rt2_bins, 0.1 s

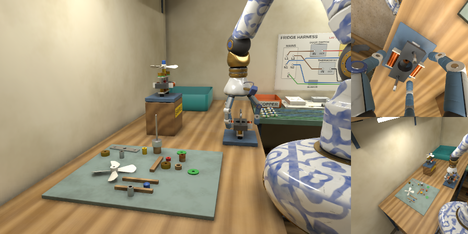R 341 -303 69, -2 -2 -100, 99 17 -2, 97, tips 0 -63 146, 46 27 148, -46 27 147. Base. Camera 211 558 290, 37 -90 -24, -92 -38 -1

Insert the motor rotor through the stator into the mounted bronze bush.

0 128 128 131 128 128 128 74 128 129 128 128 128 128 128 128 128 128 128 128
